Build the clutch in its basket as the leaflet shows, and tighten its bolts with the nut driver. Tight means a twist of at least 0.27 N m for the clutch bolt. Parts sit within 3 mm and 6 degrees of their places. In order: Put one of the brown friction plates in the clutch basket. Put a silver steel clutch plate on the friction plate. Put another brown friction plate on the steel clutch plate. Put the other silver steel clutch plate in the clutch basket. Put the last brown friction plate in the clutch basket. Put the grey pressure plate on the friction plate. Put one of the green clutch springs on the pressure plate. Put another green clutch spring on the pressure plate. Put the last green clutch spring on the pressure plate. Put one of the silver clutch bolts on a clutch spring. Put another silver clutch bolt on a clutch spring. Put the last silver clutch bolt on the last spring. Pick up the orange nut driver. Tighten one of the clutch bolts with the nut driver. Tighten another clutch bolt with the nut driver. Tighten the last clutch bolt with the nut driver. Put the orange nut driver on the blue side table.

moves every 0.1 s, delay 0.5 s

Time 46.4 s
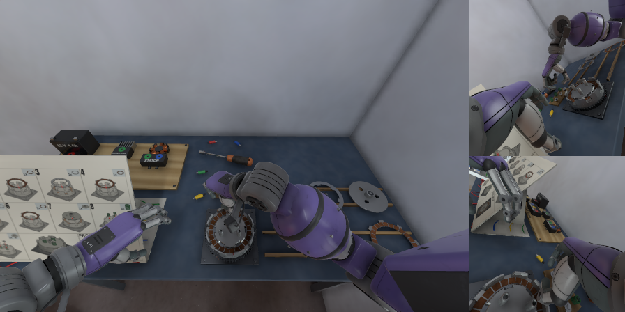C548 R491612311492600505428491569014t517526606i518567608m506544574r490540566e573601264 L454607282523592531445539426070t515496625i521411625m504411625r488410622e391568186

hold
hold
hold
hold
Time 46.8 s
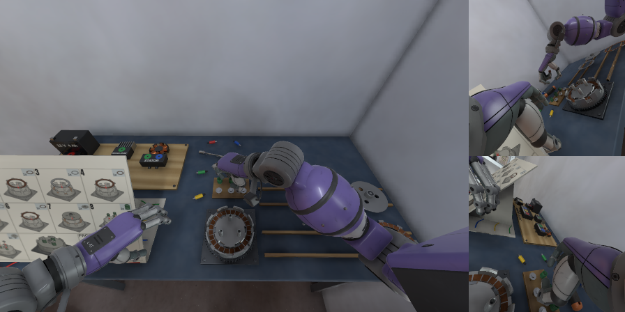C548 R496609323487599511425483564014t517526606i518567608m506544574r490540566e579596268 L454607282523592531445539426070t515496625i521411625m504411625r488410622e391568186

hold
R500500499
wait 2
R500501500
hold
B499500499
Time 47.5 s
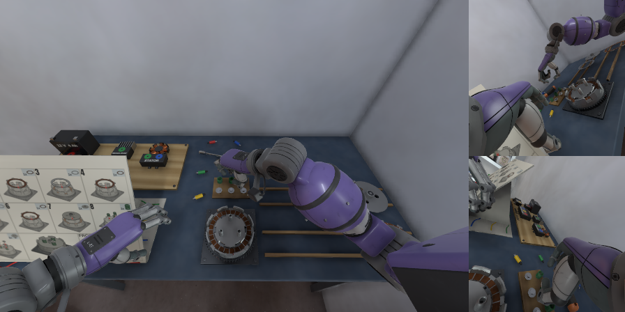C548 R497609324487598512425483564014t517526606i518567608m506544574r490540566e580596268 L454607282523592531445539426070t515496625i521411625m504411625r488410622e391568186

B497504496
B494511489
B489520481
B485527474
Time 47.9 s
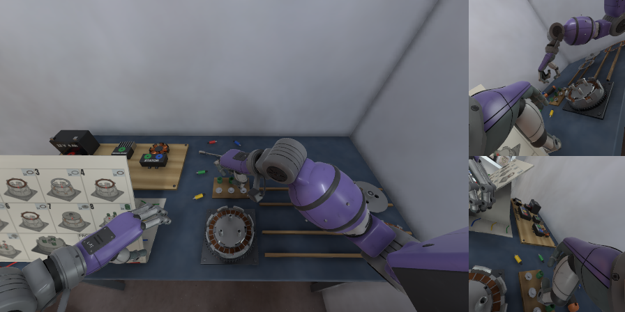C548 R497609324487598512425483564014t517526606i518567608m506544574r490540566e580596268 L454607282523592531445539426070t515496625i521411625m504411625r488410622e391568186

B483532470
B482534468
B482534468
B483531471
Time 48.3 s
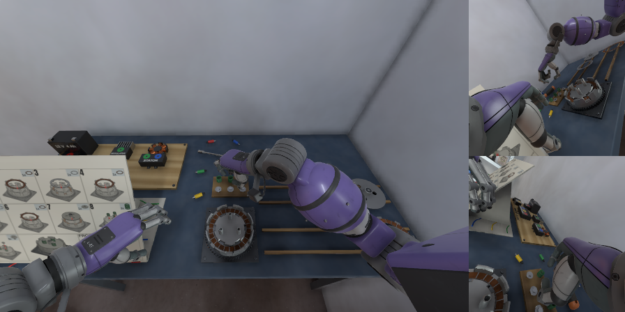C548 R497609324487598511425483564014t517526606i518567608m506544574r490540566e579596268 L453607282523592531445539426070t515496625i521411625m504411625r488410622e390568186

B486525476
B489519481
B494511488
hold
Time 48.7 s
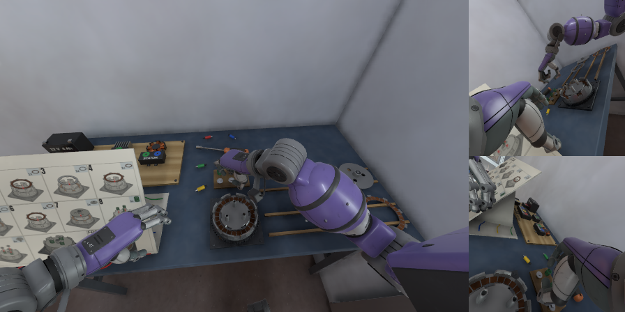C548 R497609324487598511425483564014t517526606i518567608m506544574r490540566e580596268 L454607282523592531445539426070t515496625i521411625m504411625r488410622e391568186

hold
hold
hold
hold
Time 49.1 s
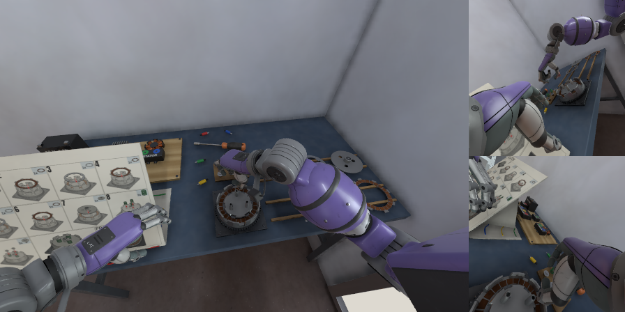C548 R497609324487598512425483564014t517526606i518567608m506544574r490540566e580596269 L454607283523592532446539426070t515496625i521411625m504411625r488410622e391568187

hold
hold
R509494503501499499500 L505500508500498500500
R519488506502497498500 L509501517500497500500
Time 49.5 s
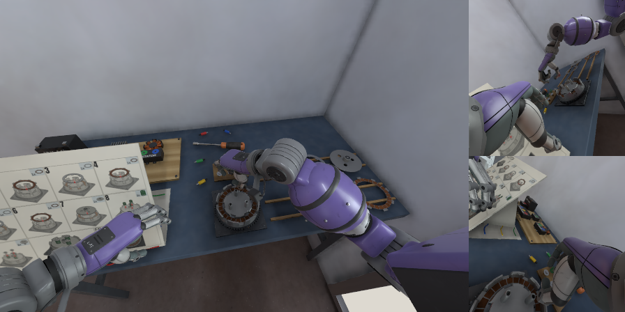C548 R497609324487598511425483564014t517526606i518567608m506544574r490540566e580596268 L454607282523592531445539426070t515496625i521411625m504411625r488410622e391568186

R535489511503495497500 L515501528500495500500
R547493516504493496500 L519501534500494500500
R556496519505492494500 L521501536500493500500
R557497518505492494500 L519501532500494500500
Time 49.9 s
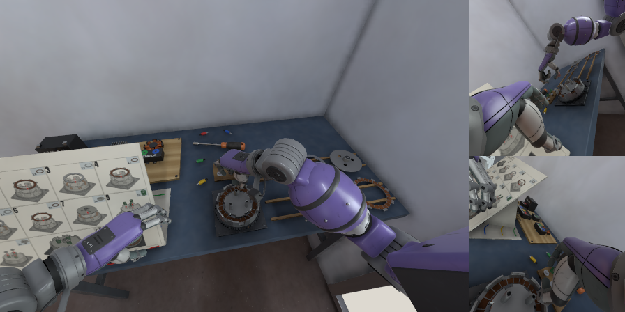C548 R498608324487598512425483564014t517526606i518567608m506544574r490540566e581595268 L454607283522592532446539425070t515496625i521411625m504411625r488410622e392570187

R557498518505492494500e539466487 L515501525500496500500
R558499519505492494500 L511500518500497500500
R556504519503492495500 L505500509
R556510519500492496500 L501500503
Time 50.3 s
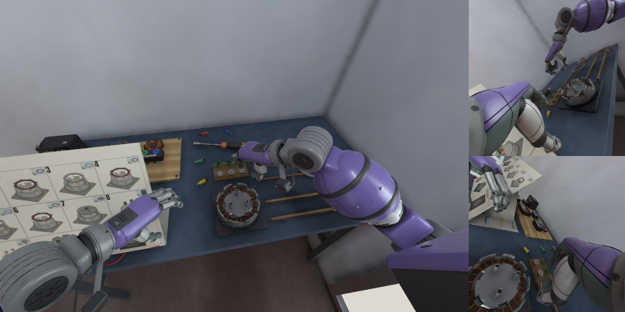C548 R516605330492598517418484555014t517526606i518567608m506544574r490540566e596585268 L461608296520592533452539421070t515496625i521411625m504411625r488410622e403589198

R557515520496492496500
R555518520493492497500e502493506
R553520519492492497500
R554523519491492497500
